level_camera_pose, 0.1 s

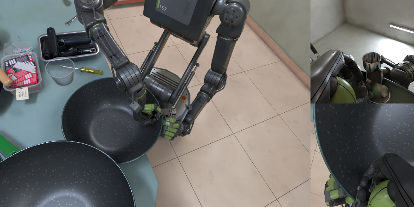R 117 669 362, 86 50 -1, -49 84 -23, 1, tips 17 34 106, 19 55 107, 6 44 67, -10 42 59, -21 41 53. L 116 667 359, -90 -43 4, -29 67 69, 4, tips 17 -34 105, 19 -61 107, 7 -44 73, -10 -40 66, -22 -40 59. Camera 750, 13 83 54, 99 -16 0
R529667341586550499451584477001t500500500i500500500m500500500r500500500l500500500 L529667340410457504471567569004t500500500i500500500m500500500r500500500l500500500

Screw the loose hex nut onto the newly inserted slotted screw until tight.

R529667341587550499451584477000t500502498i500498499l501500500 L529667340410457504471567569007t500502501i499499500m499500501r500500499l501501500
